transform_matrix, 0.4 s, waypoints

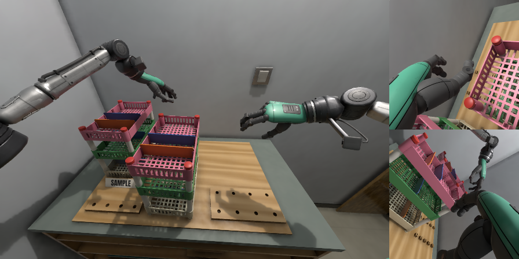R 433 -245 1196, 45 30 -84, 17 90 41, 70, tips 15 4 124, 23 89 125, 6 89 125, -10 41 66, -21 39 59. L 616 86 1226, 0 0 -100, -66 75 0, 35, tips 71 -74 93, 21 -131 108, 4 -117 125, -16 -91 122, -33 -59 101. Base. Camera 101 -9 1441, 83 -9 -56, -10 -99 0
right matrix: -0.879 0.172 0.445 0.433 0.327 0.896 0.300 -0.245 -0.347 0.409 -0.844 1.196; gripper: 0.070; thumb: 0.015 0.004 0.124; index: 0.023 0.089 0.125; middle: 0.006 0.089 0.125; ring: -0.010 0.041 0.066; little: -0.021 0.039 0.059
left matrix: -0.753 -0.659 -0.001 0.616 -0.659 0.753 0.000 0.086 0.000 0.001 -1.000 1.226; gripper: 0.035; thumb: 0.071 -0.074 0.093; index: 0.021 -0.131 0.108; middle: 0.004 -0.117 0.125; ring: -0.016 -0.091 0.122; little: -0.033 -0.059 0.101
base: 0.000 0.000 0.000

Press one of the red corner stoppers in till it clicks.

right matrix: -0.879 0.171 0.445 0.433 0.327 0.896 0.300 -0.245 -0.348 0.409 -0.844 1.196; ring: -0.010 0.040 0.066
left matrix: -0.753 -0.658 0.000 0.616 -0.658 0.753 0.000 0.086 0.000 0.000 -1.000 1.226; gripper: 0.020; thumb: 0.059 -0.092 0.082; index: 0.020 -0.117 0.117; middle: 0.004 -0.123 0.119; ring: -0.017 -0.125 0.111; little: -0.040 -0.115 0.093
